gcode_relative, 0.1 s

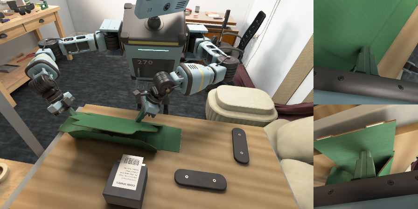R 506 -359 36, 11 50 -86, -98 19 -1, 0. L 552 -49 92, 13 -49 -86, -97 -24 -1, 0. Base. Camera 1054 25 627, -75 1 -66, -2 100 3

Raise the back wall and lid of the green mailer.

T1 G91 G1 X0.0 Y0.0 Z0.0 A0.0 B0.0 C0.0 S0.2
T2 G91 G1 X0.2 Y-0.7 Z-7.4 A0.7 B0.3 C-0.5 S0.0
